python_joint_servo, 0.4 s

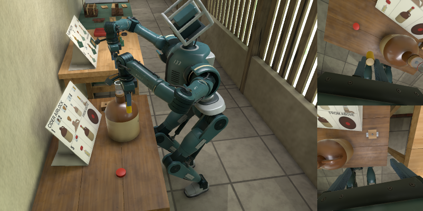R joints 119 50 -93 106 -66 103 -121, 406 -214 346, 0 0 -100, 0 -100 0, 110. L joints 111 47 -86 104 109 -105 60, 423 199 335, 1 0 -100, 0 -100 0, 24. Torso joints 261. Base. Camera 595 1160 1006, -26 -77 -58, -95 32 -1
right.servo_j([2.076, 0.868, -1.623, 1.851, -1.154, 1.797, -2.116])
right.gripper.move(0.110)
left.servo_j([1.935, 0.813, -1.494, 1.816, 1.894, -1.827, 1.054])
left.gripper.move(0.024)
torso.move(0.261)
base.move(0.000, 0.000, 0.000)

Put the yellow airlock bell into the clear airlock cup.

right.servo_j([2.065, 0.964, -1.641, 1.886, -1.189, 1.804, -2.181])
left.servo_j([2.132, 0.565, -1.582, 1.612, 2.057, -1.825, 1.108])
left.gripper.move(0.000)
